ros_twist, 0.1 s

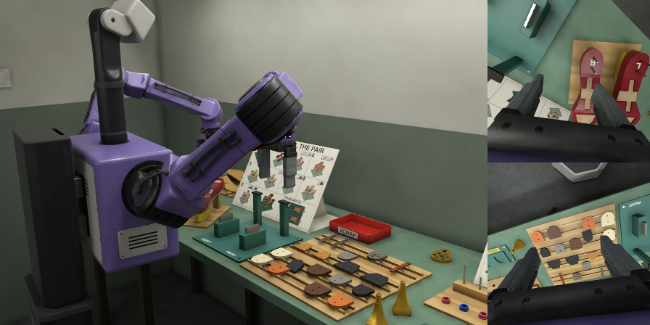R 389 -168 304, 0 0 -100, 0 100 0, 94. L 488 362 193, 0 0 -100, -53 85 -1, 76. Base. Camera -272 -1126 621, 50 84 -23, 86 -52 -3

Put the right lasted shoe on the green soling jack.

right_twist: {linear: {x: 0.000, y: 0.000, z: 0.000}, angular: {x: 0.00, y: 0.00, z: 0.00}}
right_gripper: {position: 0.094}
left_twist: {linear: {x: -0.004, y: 0.173, z: -0.086}, angular: {x: 0.07, y: -0.03, z: 0.48}}
left_gripper: {position: 0.076}
cmd_vel: {linear: {x: 0.000, y: 0.000}, angular: {z: 0.00}}
